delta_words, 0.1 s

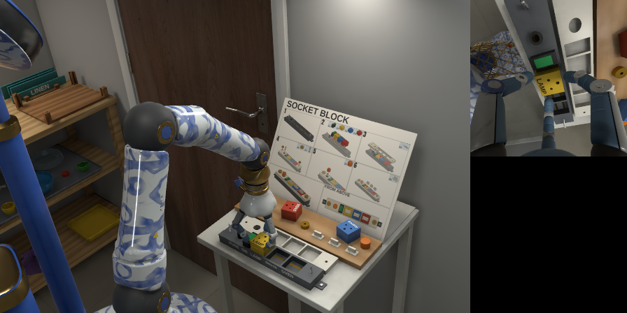R -17 865 1009, -1 100 1, 100 1 3, 56, tips 0 -36 147, 32 18 147, -31 18 146. Base. Camera 934, -5 52 85, 100 10 0

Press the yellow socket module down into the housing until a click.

R right 3 up 4 tipnear 1 open 1t500500500i500500500m500500500 B500500500
